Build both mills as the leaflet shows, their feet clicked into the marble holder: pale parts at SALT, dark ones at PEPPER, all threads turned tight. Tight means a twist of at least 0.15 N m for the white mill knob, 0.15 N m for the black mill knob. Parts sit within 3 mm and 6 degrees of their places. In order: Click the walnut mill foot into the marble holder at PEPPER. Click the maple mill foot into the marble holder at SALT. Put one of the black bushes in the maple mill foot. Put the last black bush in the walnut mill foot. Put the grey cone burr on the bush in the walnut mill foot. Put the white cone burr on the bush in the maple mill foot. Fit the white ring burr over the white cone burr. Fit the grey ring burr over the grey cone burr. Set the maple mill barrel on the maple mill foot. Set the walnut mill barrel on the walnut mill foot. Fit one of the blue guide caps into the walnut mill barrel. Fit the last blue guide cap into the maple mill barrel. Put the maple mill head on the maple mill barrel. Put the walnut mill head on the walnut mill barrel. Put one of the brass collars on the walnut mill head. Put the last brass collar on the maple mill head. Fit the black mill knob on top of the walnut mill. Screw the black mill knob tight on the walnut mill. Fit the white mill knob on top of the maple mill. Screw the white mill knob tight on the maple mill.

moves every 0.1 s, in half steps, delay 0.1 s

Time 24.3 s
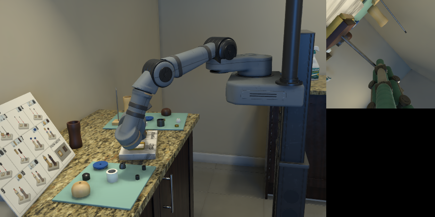C515 R468593575501501600400500501011e494543520

hold
hold
hold
R501502502
hold
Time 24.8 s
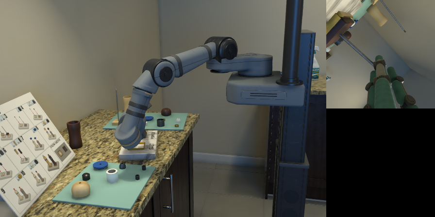C515 R468592575501501600400500501027e494543520

R501500494500500500507
R501500464
R497500436498500501500
R488496436492504503500
R477492460484506505500
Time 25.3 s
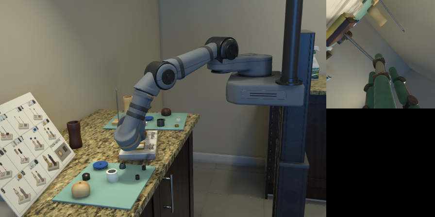C515 R468592568501501600400500501034e497546516

R465488501475508509500
R455484533467510511500
R452482547464512511500
R452482544464512511500
R452480540465510513500e474436571
